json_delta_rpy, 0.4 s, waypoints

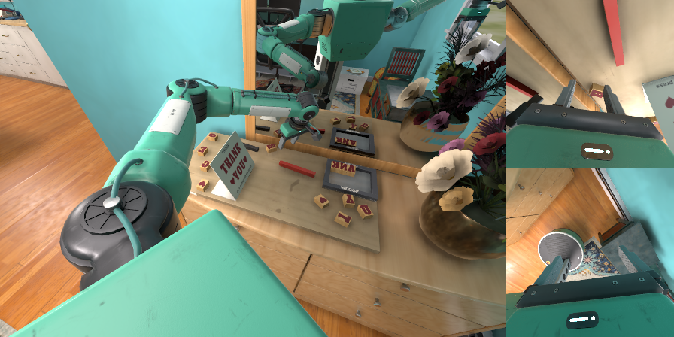R 374 -438 347, 0 0 -100, 1 -100 0, 110. L 663 508 88, 6 30 -95, -99 16 -1, 54. Base. Head 50 44. Camera 119 76 614, 45 55 -70, 77 -64 0

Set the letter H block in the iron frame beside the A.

{"right": {"position": {"x": 0.1, "y": -0.4, "z": -0.2}, "rotation": {"roll": 0.0, "pitch": -0.1, "yaw": -0.1}}, "left": {"position": {"x": -17.2, "y": 66.0, "z": -11.8}, "rotation": {"roll": 1.8, "pitch": 0.4, "yaw": -9.7}}, "base": {"forward": -0.2, "left": -0.1, "turn_left": 0.0}}
